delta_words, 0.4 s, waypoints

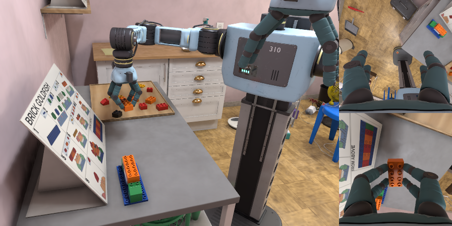R -142 368 806, 0 100 1, 83 0 56, 25, tips 19 -20 130, 19 21 131, -19 21 131, -19 -20 131. L 197 105 400, 0 100 0, -80 0 60, 112, tips 19 66 131, 19 -66 131, -19 -66 131, -19 66 131. Base. Camera 511, 2 45 89, 100 -4 0

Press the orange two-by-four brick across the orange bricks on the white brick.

R right 73 down 12 near 170 tipaway 0 close 15t500518492i500469486m500469485r500530486 L right 0 tipaway 0 B500500500
